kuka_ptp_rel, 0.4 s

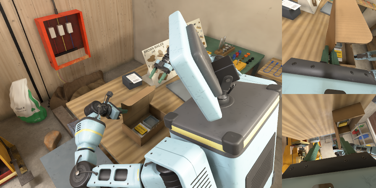R joints 99 49 -77 71 -48 76 -74, 573 -235 1049, -3 79 -62, -100 -2 2, 70. L joints 78 37 -57 90 -72 66 -52, 520 69 1009, -5 -82 -57, -100 3 4, 6. Torso joints 466. Base. Camera -104 518 1760, 57 -52 -64, -69 -73 -1

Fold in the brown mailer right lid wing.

R: PTP_REL {A1 -4.32, A2 -5.69, A3 0.72, A4 -4.29, A5 0.70, A6 -3.19, A7 -3.76}
L: GRIP(0.0)
